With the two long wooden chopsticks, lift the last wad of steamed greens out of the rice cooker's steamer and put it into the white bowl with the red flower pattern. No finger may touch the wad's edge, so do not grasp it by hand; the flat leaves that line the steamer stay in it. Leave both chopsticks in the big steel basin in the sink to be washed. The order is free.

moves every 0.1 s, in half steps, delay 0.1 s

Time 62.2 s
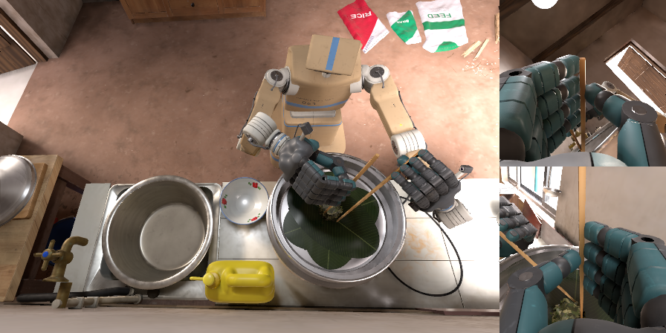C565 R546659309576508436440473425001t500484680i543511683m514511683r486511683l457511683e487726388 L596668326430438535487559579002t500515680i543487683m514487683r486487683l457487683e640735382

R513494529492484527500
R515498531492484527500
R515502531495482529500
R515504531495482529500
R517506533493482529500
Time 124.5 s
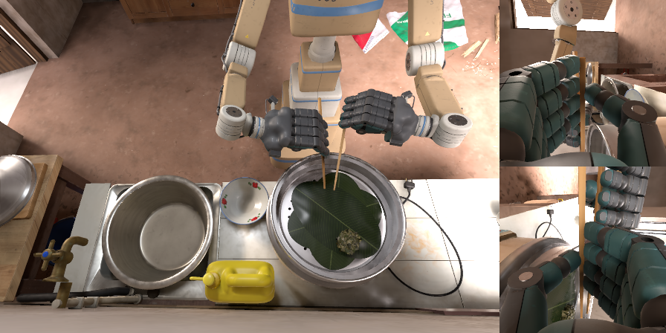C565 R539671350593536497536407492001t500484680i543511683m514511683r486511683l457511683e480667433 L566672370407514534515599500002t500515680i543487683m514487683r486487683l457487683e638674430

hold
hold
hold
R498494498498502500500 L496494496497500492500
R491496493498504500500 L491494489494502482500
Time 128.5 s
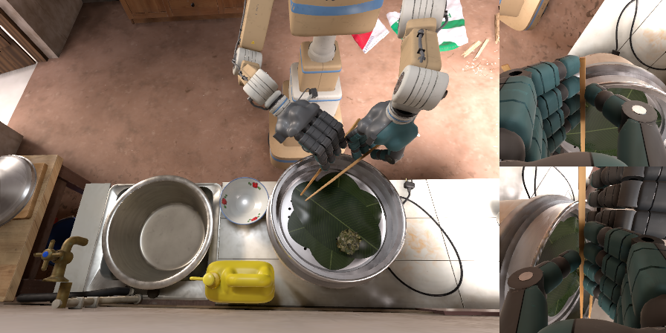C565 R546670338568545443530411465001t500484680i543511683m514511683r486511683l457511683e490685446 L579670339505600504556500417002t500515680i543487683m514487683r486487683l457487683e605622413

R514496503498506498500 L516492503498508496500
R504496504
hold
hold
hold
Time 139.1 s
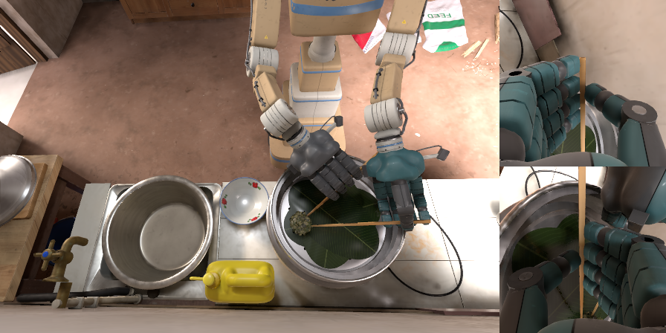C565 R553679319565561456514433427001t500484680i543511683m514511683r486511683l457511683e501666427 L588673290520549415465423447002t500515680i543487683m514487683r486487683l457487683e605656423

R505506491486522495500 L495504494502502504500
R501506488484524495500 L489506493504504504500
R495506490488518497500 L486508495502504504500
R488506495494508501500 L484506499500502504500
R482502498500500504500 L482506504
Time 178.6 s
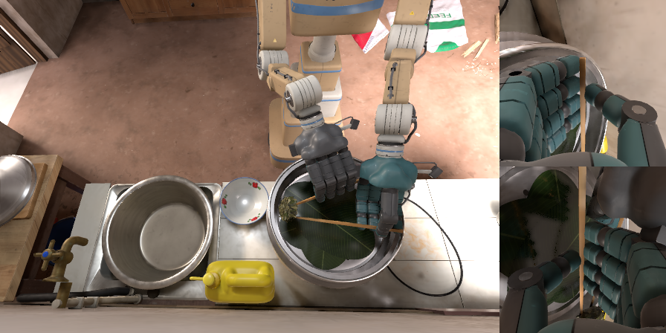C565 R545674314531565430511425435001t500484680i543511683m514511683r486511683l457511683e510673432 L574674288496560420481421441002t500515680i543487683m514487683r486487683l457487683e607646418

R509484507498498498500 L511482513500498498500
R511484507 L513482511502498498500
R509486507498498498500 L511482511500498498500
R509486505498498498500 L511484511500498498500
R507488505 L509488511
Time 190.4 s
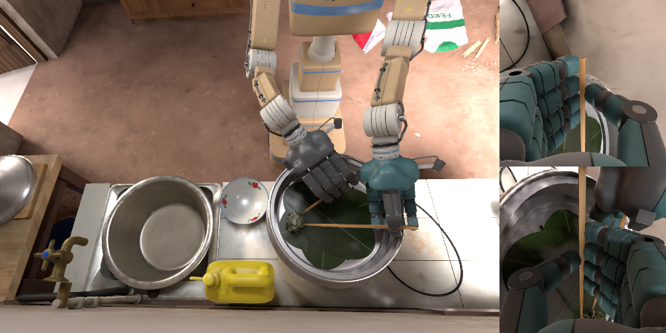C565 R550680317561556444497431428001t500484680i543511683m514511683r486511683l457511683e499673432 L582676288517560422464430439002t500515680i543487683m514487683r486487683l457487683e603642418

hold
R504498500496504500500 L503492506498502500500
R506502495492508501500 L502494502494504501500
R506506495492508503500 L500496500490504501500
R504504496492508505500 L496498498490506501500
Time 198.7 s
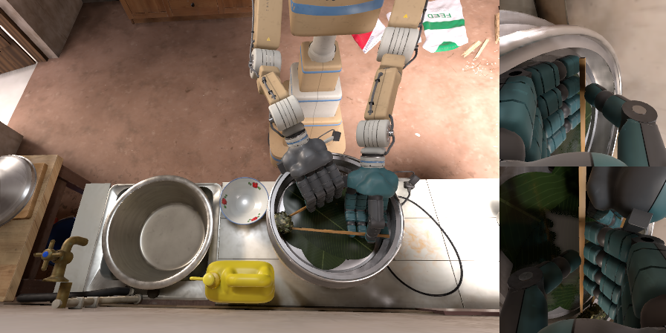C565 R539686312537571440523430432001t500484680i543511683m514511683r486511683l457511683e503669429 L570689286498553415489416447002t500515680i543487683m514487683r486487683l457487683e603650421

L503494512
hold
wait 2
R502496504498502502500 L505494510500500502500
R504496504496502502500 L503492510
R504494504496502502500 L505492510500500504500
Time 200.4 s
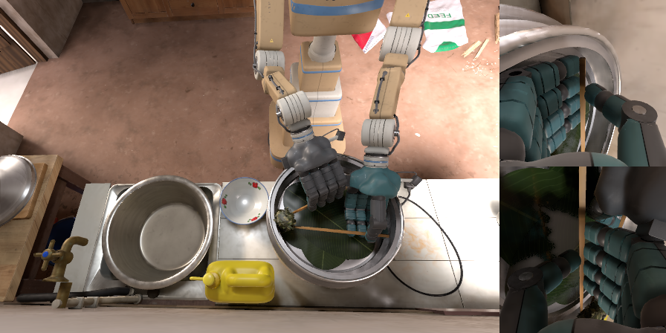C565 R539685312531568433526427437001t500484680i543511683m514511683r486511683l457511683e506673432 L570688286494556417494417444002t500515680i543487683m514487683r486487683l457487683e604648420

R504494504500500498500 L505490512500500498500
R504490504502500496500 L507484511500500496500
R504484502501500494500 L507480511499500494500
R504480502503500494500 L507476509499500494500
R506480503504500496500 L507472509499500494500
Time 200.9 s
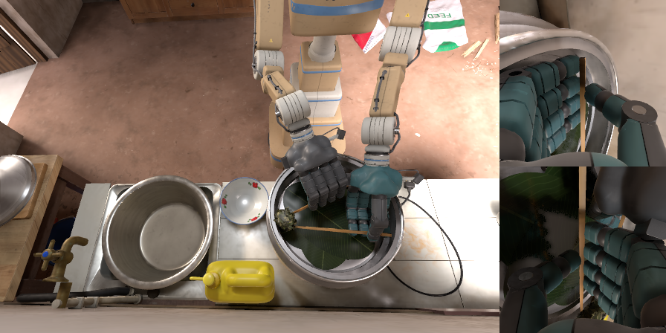C565 R540683312534568435522427436001t500484680i543511683m514511683r486511683l457511683e505672431 L570685286497556417490418444002t500515680i543487683m514487683r486487683l457487683e604648420

R506478503502500496500 L509472509499500494500t500484493m500513494
R506478503500500496500 L511474511
R507478505 L509474511500500498500
R509480505500500498500 L509478509
R509482505 L509480509
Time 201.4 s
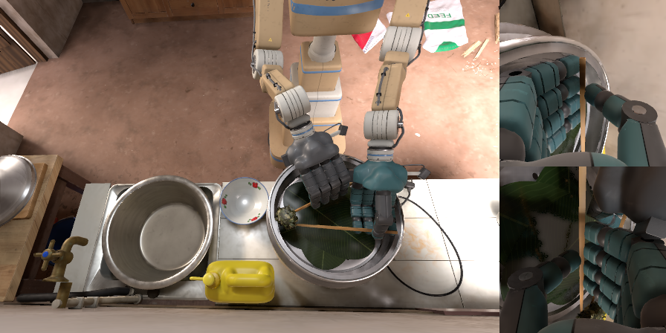C565 R541678312536567435520427435001t500484680i543511683m514511683r486511683l457511683e505670430 L572679287499556417487418444002t500515680i543487683m514487683r486487683l457487683e604648420

R509484505498498500500 L511484509500498500500
R509484505 L511486511
R511484505498500498500 L511484511502498500500
R511486507496500498500 L511486511
R509488507 L511484511
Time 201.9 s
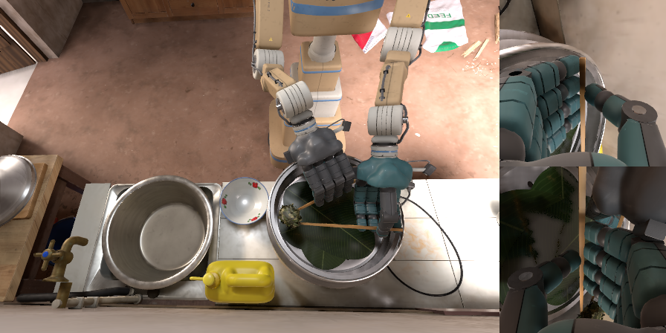C565 R543675313537565434520425437001t500484680i543511683m514511683r486511683l457511683e505670430 L574676288500557418488419443002t500515680i543487683m514487683r486487683l457487683e605649420

R509486507498500500500 L513488513502498502500
R511484505496500500500 L513486511
R511486505 L511484509
R511488507498500500500 L511486511502500500500
R511486507496500500500 L511488511502498500500
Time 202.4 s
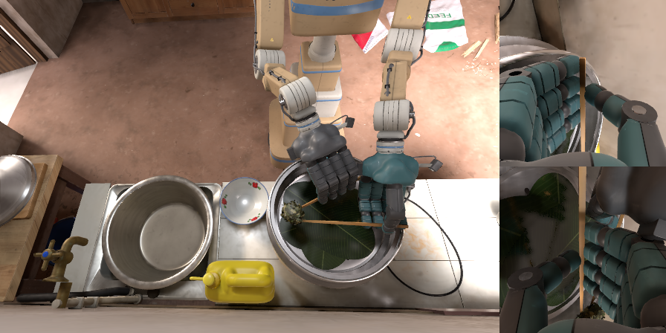C565 R546672313537564432520424438001t500484680i543511683m514511683r486511683l457511683e507671430 L577673289501559419489420442002t500515680i543487683m514487683r486487683l457487683e607650420

R509488507 L509488509502498502500
R509490505498498500500 L509490509
R509490505498498500500 L509490507
R507492505 L507494507
hold
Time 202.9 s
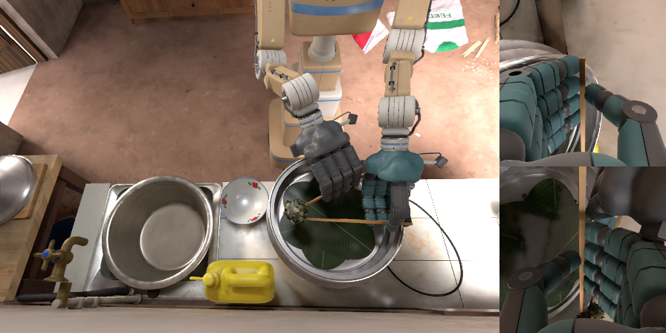C565 R547671314537563431520422440001t500484680i543511683m514511683r486511683l457511683e508672430 L578671290501560420490420441002t500515680i543487683m514487683r486487683l457487683e608651420

hold
L503496506
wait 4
L502498504
hold
hold
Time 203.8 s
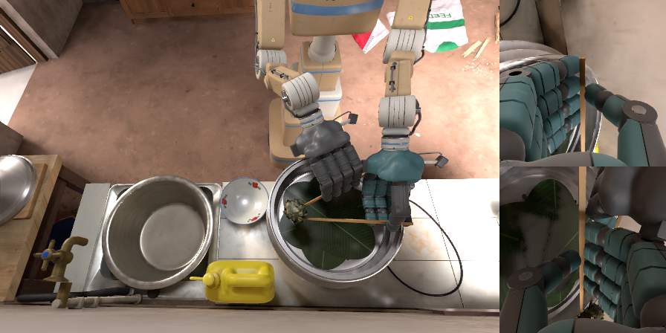C565 R547671314537563431520422440001t500484680i543511683m514511683r486511683l457511683e508672430 L578672290501560420490420441002t500515680i543487683m514487683r486487683l457487683e608651420

L501494506500500500500
hold
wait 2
R504494504498500500500 L505496506
R507494505 L507496507500498502500
R507496505498500502500 L509496509502498502500
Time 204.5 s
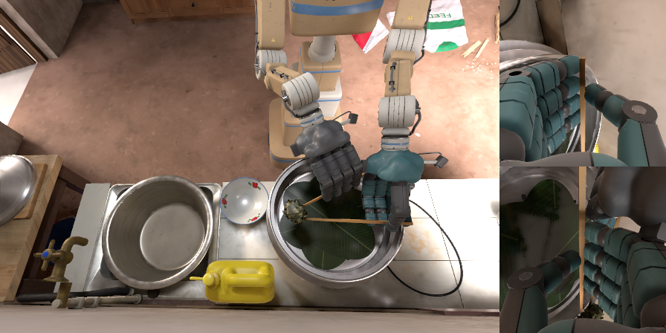C565 R548670314537562431520422441001t500484680i543511683m514511683r486511683l457511683e508672431 L579671290501560420491420440002t500515680i543487683m514487683r486487683l457487683e608651420

R507496505498498502500 L509496509502498502500
R509494505496498502500 L509496509
R509494507 L509498511502498504500
R509494507496498502500 L511498511
R509494507 L511496511500498504500
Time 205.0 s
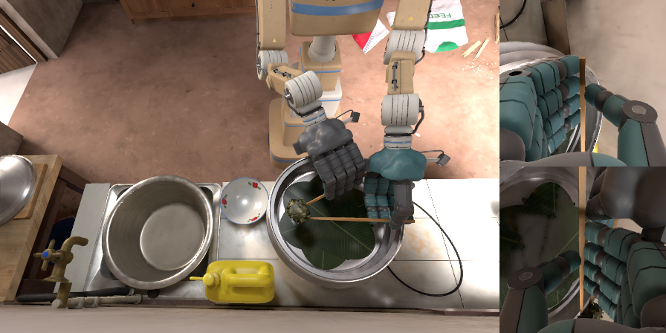C565 R549670315537561430522421443001t500484680i543511683m514511683r486511683l457511683e509673432 L580672292502562421494421439002t500515680i543487683m514487683r486487683l457487683e609652420

R509494507496498502500 L511496511500498504500
R509494507 L511496509502498504500
R509494507496500502500 L511498511
R509494505496498502500 L509496511502498502500
R509494505496498502500 L509496511502496504500
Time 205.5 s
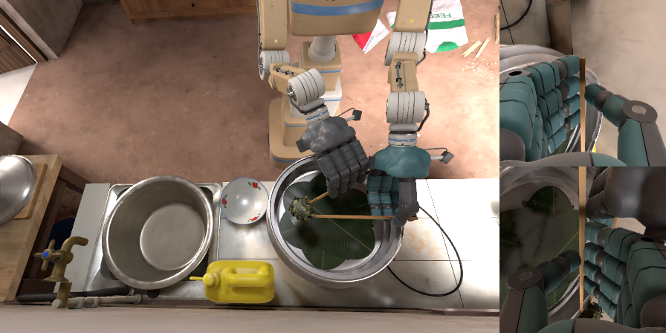C565 R551669316537559429525420446001t500484680i543511683m514511683r486511683l457511683e511675433 L583672294501563422497422437002t500515680i543487683m514487683r486487683l457487683e610654420

R509494507 L509496509
R509496507496498500500 L509498509500498502500
R509494507496498502500 L509496509500498504500
R507494507496498502500 L507496509502498504500
R507496505 L507496509
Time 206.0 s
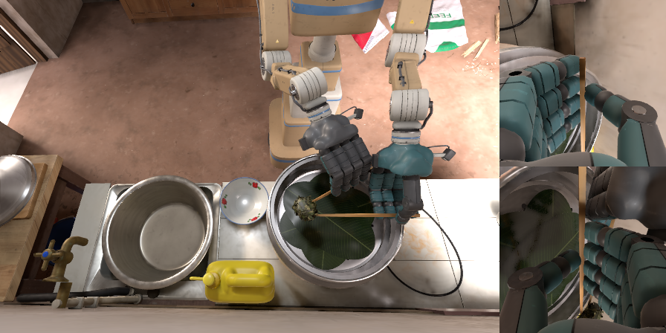C565 R553669317537558427527418449001t500484680i543511683m514511683r486511683l457511683e513676434 L585672295501564423501423436002t500515680i543487683m514487683r486487683l457487683e612655421

R504498504 L507496509
R504494504498500500500 L505498508500500502500
hold
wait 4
L500494504
hold
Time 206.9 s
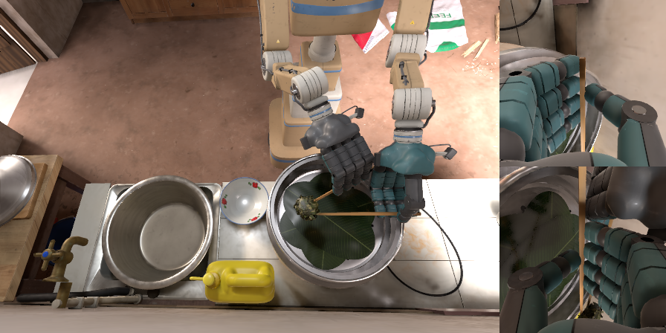C565 R554669317537557427527418450001t500484680i543511683m514511683r486511683l457511683e513676434 L586672296501564423502423436002t500515680i543487683m514487683r486487683l457487683e612656421

hold
hold
R502498504 L500498504
hold
Re500484498 Le498476496
Re500478502 Le498470498
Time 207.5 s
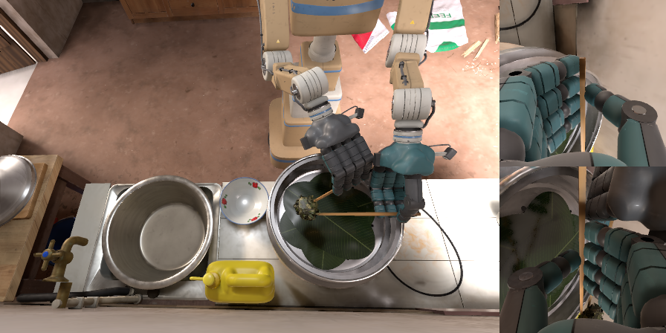C565 R554669317537557427527418450001t500484680i543511683m514511683r486511683l457511683e513676435 L585672296501564424502424436002t500515680i543487683m514487683r486487683l457487683e612655421

Re502474504 L503496506e498466498
Re503474506 Le498464500
Re503470506 L500498504e498460498
Re503470506 Le498458498
Re503466506 Le498456498
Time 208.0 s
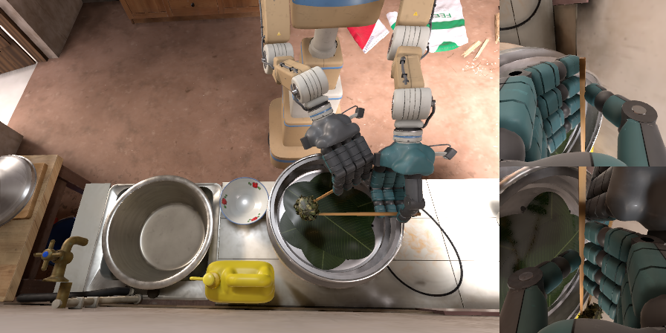C565 R554669317537557427527418450001t500484680i543511683m514511683r486511683l457511683e514670439 L585672296501564424502424436002t500515680i543487683m514487683r486487683l457487683e612649423

R500498504e503464506 Le498454498
Re503464506 L503496506e498452498
R500498504e502464504 Le498452496
Re502464502 Le497452494
Re502466500 Le497454494
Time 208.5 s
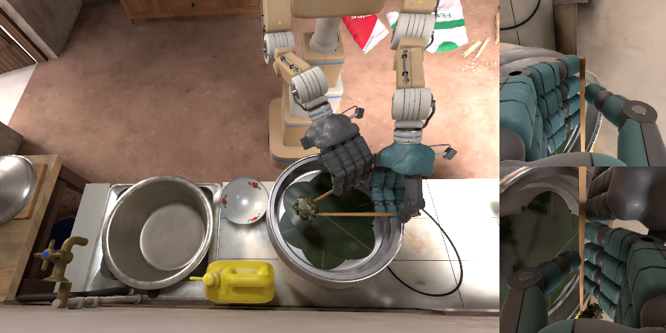C565 R554669317537557427527418450001t500484680i543511683m514511683r486511683l457511683e515663443 L586672296501564423502423436002t500515680i543487683m514487683r486487683l457487683e611641425

Re500470498 L501496506e497458492
R502494504e500472496 Le497460492
Re499476494 L501494506
R500494504500500502500
L503494506
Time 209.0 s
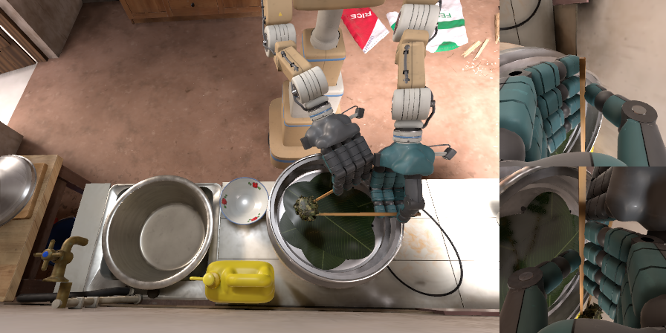C565 R554669317537557427527418450001t500484680i543511683m514511683r486511683l457511683e516658444 L585672296501564423502423436002t500515680i543487683m514487683r486487683l457487683e611636426

hold
hold
hold
R500496504498498500500 L501494510502498500500
R499496506 L501494514504496502500
R497498508498496500500 L501494516506494501500
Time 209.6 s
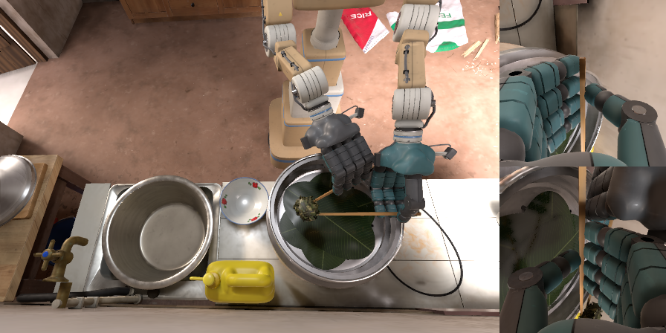C565 R554669317538557427528418450001t500484680i543511683m514511683r486511683l457511683e515659445 L586672296502565424503424435002t500515680i543487683m514487683r486487683l457487683e611636426

R499498510498494500500 L502496518508494501500
R497498510498494500500 L500496520508494501500
R497496510498494500500 L502496522510492501500
R497496510498492500500 L502496522510492501500
R497498510498492500500 L502496524510492501500
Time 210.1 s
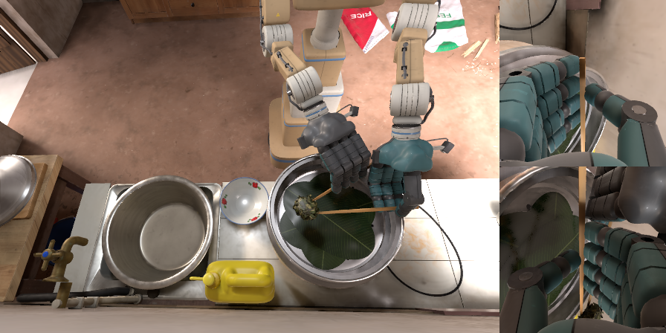C565 R553669319541556428530417453001t500484680i543511683m514511683r486511683l457511683e512660446 L586672300506571430508430429002t500515680i543487683m514487683r486487683l457487683e610635426

R495498511498492500500 L500496524512492501500
R495498511498492498500 L500492524512490503500
R495496511498492498500 L500494524510490503500
R497496510498492500500 L500496524510492501500
R497496510498492500500 L498494524510492501500
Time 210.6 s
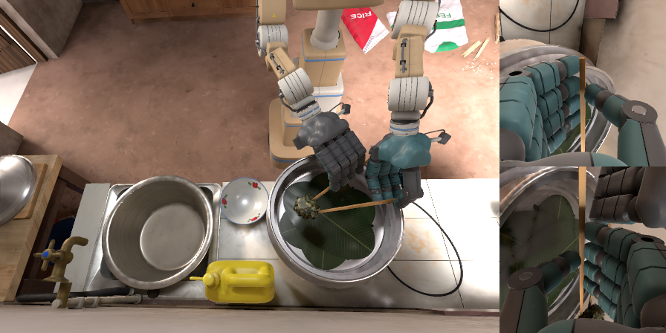C565 R551670321547554430533416457001t500484680i543511683m514511683r486511683l457511683e508661447 L586672306510578439516438423002t500515680i543487683m514487683r486487683l457487683e608632425

R497498510500492498500 L498494524510490503500
R497496510500492498500 L498496526512490503500
R495496509498494500500 L500496526512492503500
R495496509498494500500 L500494524510492503500
R497496510498492500500 L498494524510490503500
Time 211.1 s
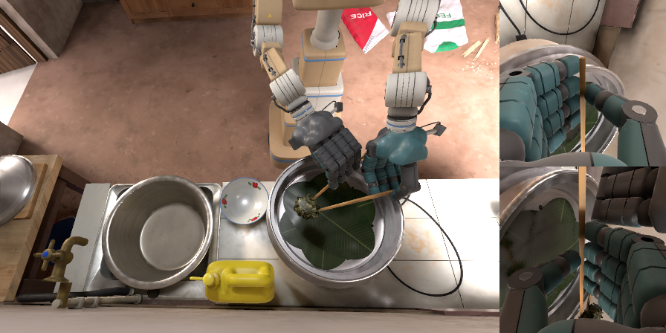C565 R549670323552553433535415461001t500484680i543511683m514511683r486511683l457511683e504661447 L585672312513584448524446419002t500515680i543487683m514487683r486487683l457487683e606629423

R497496510500492500500 L496494524510490503500
R497498510500492500500 L498496524510492501500
R497496508 L500494522508492501500
R499496506500496500500 L500496520506494503500
R501494506500496500500 L502496518506496503500
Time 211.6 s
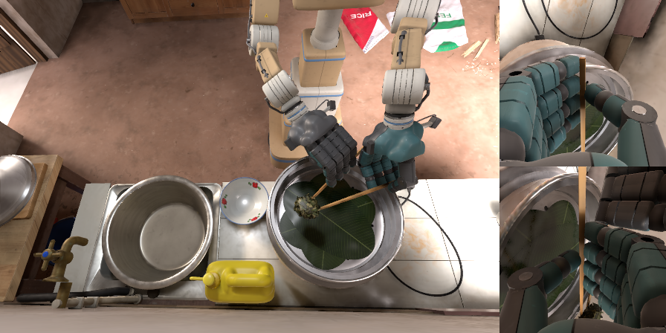C565 R548670325556552436538415463001t500484680i543511683m514511683r486511683l457511683e501660447 L583671317516589457532454417002t500515680i543487683m514487683r486487683l457487683e605626422

R501496506500496500500 L501496514504496502500
hold
R500496504 L501496508
hold
hold
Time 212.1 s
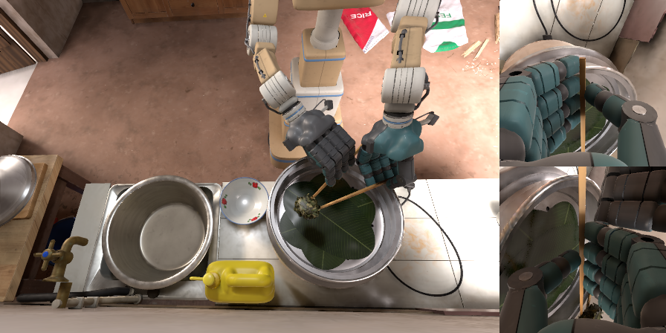C565 R547670326558552438538415464001t500484680i543511683m514511683r486511683l457511683e500660447 L583672318516590460535456417002t500515680i543487683m514487683r486487683l457487683e604625422

hold
hold
L505496506
hold
L505496506
R502496504498500500500
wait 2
R502496504500498500500 L503496510502498502500
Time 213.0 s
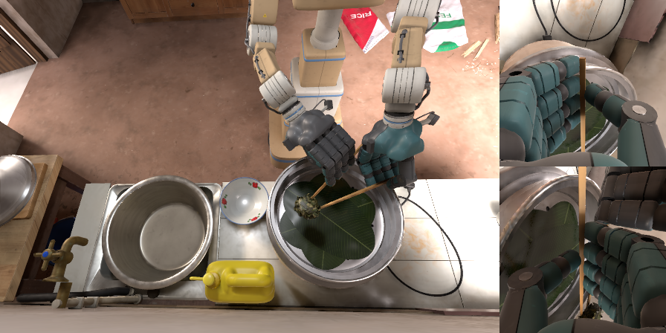C565 R547670326558552437538415464001t500484680i543511683m514511683r486511683l457511683e500660447 L583672318516590460535456417002t500515680i543487683m514487683r486487683l457487683e605625422

R500496504500496500500 L501498514504496502500
R499496506500496500500 L500496518504494504500
R497496508500494500500 L498496520506494503500
R497496508500494500500 L498496522508492503500
R497496508500494500500 L496496524509490505500
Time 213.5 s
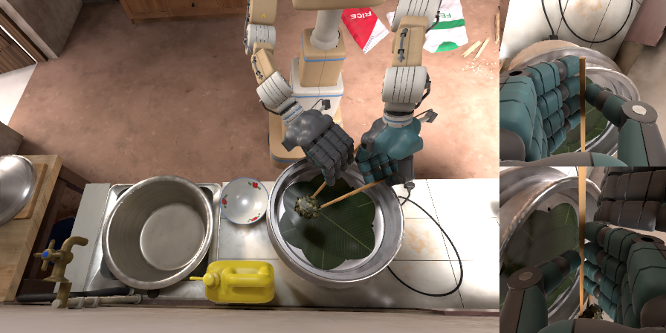C565 R547670327561552440539415466001t500484680i543511683m514511683r486511683l457511683e498659447 L582672321516592465540461417002t500515680i543487683m514487683r486487683l457487683e604623421

R495496509500492500500 L496498526509490505500
R495494509500492500500 L496496526511492505500
R497494508500492500500 L494494527511490505500
R497496508500492500500 L494494527509490505500
R495496509500492500500 L494496527509490507500
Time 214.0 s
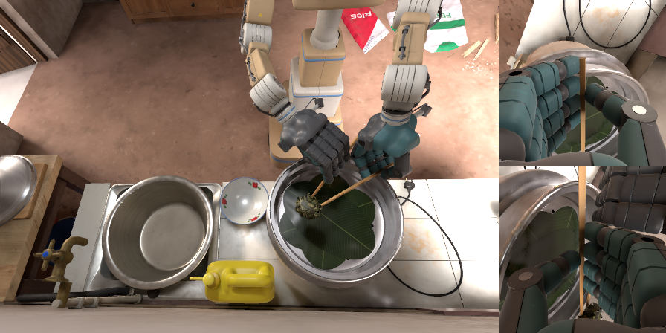C565 R545670328565552444541415468001t500484680i543511683m514511683r486511683l457511683e495658446 L580672327515596474549471418002t500515680i543487683m514487683r486487683l457487683e603620420

R495496509500492502500 L494496527511490507500
R495496507500492502500 L496494526511490505500
R495496507500492500500 L494496527509490505500
R495496509500492500500 L492496527509492507500
R495494509500492500500 L492494525509492507500
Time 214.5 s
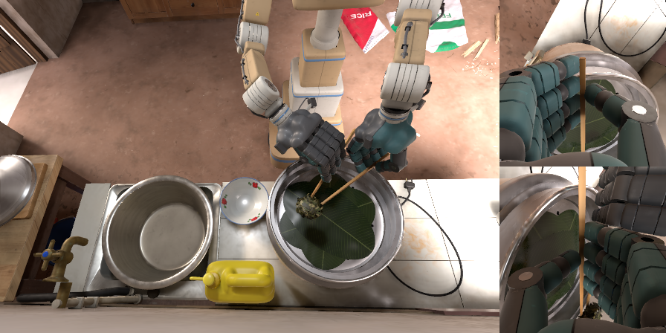C565 R543670329569552450544415472001t500484680i543511683m514511683r486511683l457511683e492656444 L577672332511598484559481421002t500515680i543487683m514487683r486487683l457487683e603617419

R495496509500492502500 L494494525509490507500
R495496509500492502500 L494496527509490507500
R495494507500492500500 L494496525509490507500
R495494507500492500500 L494496525509490509500
R495498507500492502500 L494496525509492509500
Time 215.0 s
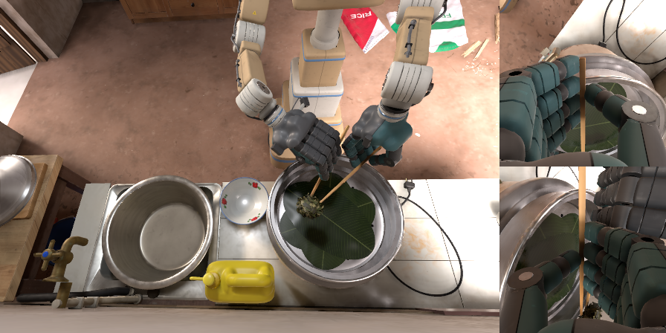C565 R541669331572553455546415475001t500484680i543511683m514511683r486511683l457511683e489653443 L574672337506600494567491426002t500515680i543487683m514487683r486487683l457487683e603614418

R495496509500492502500 L494496525509492507500
R495496509500494502500 L492494525507492507500
R495494507500494502500 L492496525507492509500
R497494506500494500500 L496498522507492507500
R498496504500494500500 L498494520507494507500
